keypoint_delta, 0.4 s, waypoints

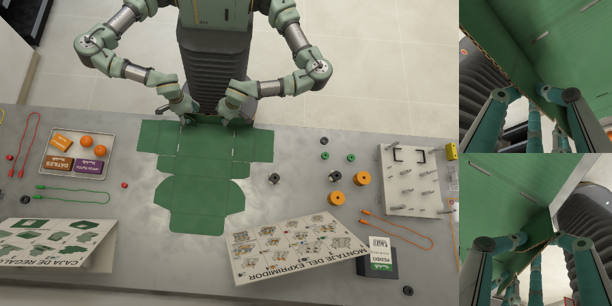R -145 1086 507, 21 98 -3, 10 1 99, 25, tips 0 -23 144, 17 10 143, -16 10 144. L 0 1090 497, -21 98 1, -10 -1 -100, 0, tips 0 8 146, 6 -5 144, -5 -5 145. Base. Camera 1149, 2 95 30, 100 -2 0

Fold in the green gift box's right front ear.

R506501502502501512500500491t500505499i495497498m504497497 L501507499498500486501499520t500480488i479514484m523515481 B500500500
